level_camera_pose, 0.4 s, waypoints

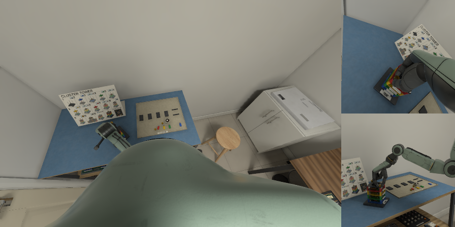R -442 782 292, 1 100 0, -83 1 56, 3, tips 20 41 148, 21 72 149, 9 53 77, -13 51 68. Base. Camera 941, 0 85 53, 100 0 0
R390696323501600500417501556003t500500500i500500500m500500500r500500500 B500500500

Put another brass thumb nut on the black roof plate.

R389695323500600500457500590001t501513496i501489496
